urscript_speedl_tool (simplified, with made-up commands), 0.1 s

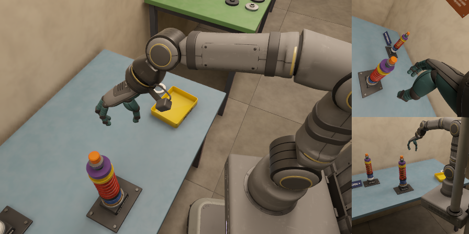R -108 475 350, 1 100 1, -100 1 -6, 50, tips 13 9 105, 20 71 105, 5 72 105. Base. Camera 852, 3 80 60, 100 -4 0

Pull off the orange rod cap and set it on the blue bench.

speedl(in_tool([0.122, 0.139, 0.046, 0.01, 0.00, -0.18]), a=5)
rq_move(121)
set_thumb([0.000, 0.009, -0.003])
set_index([0.000, 0.000, 0.000])
set_middle([0.000, 0.000, 0.000])
set_base([0.000, 0.000, 0.00])
